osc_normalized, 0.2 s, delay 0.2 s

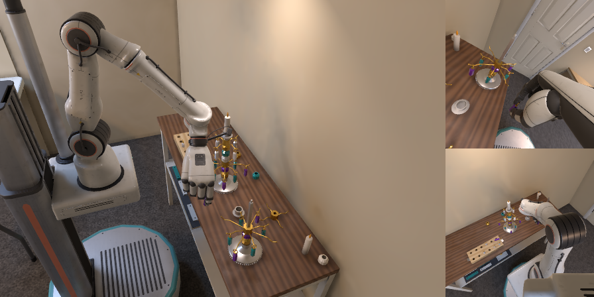R 398 -237 154, -3 1 -100, -24 -97 0, 0, tips 29 52 176, 30 84 178, 8 57 91, -14 54 84, -30 54 77. Base. Camera 170 -952 945, 30 74 -60, 93 -36 3

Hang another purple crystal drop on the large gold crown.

[0.043, -0.121, -0.064, -0.038, 0.029, -0.046, 1.00, 0.000, 0.000, 0.000, 0.000, 0.000, 0.000, 0.000, 0.000, 0.000, 0.000, 0.000, 0.000, 0.000, 0.000, 0.000, 0.000, 0.000, 0.000]
